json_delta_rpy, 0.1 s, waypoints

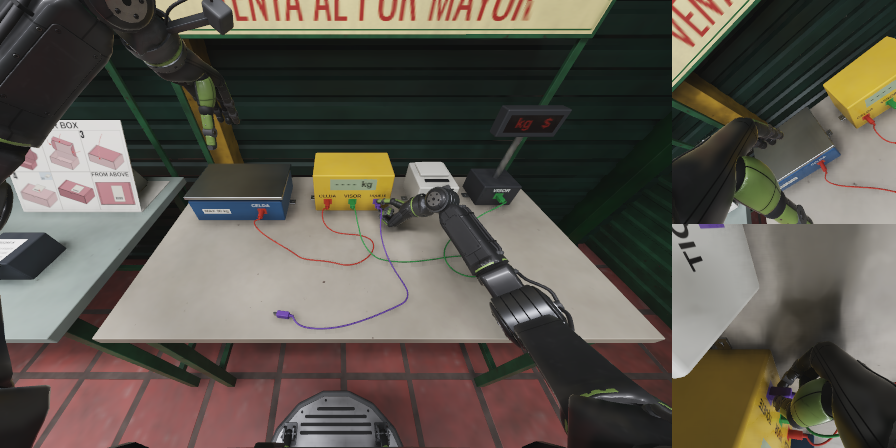R 683 -149 848, 71 70 -10, -14 0 -99, 0, tips 14 39 123, 15 60 126, 6 45 63, -10 43 56, -22 42 51. L 544 221 1159, 0 0 -100, -100 0 0, 96, tips 15 12 123, 21 -106 124, 4 -106 125, -13 -107 122, -28 -104 102. Base. Camera 101 -1 1342, 70 0 -71, 0 -100 0

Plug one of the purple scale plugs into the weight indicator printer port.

{"right": {"position": {"x": 5.4, "y": 1.2, "z": 3.2}, "rotation": {"roll": 0.2, "pitch": -0.7, "yaw": -0.4}, "thumb": {"thumb_x": 6.1, "thumb_y": 32.8, "thumb_z": -17.9}, "index": {"index_x": 8.1, "index_y": -36.3, "index_z": -20.1}, "middle": {"middle_x": 0.0, "middle_y": 0.0, "middle_z": -1.0}, "ring": {"ring_x": -0.1, "ring_y": 0.2, "ring_z": 0.0}, "little": {"little_x": 0.7, "little_y": -0.8, "little_z": 0.5}}, "left": {"position": {"x": 1.4, "y": 0.3, "z": -0.7}}, "base": {"forward": 0.1, "left": -0.1, "turn_left": 0.0}}
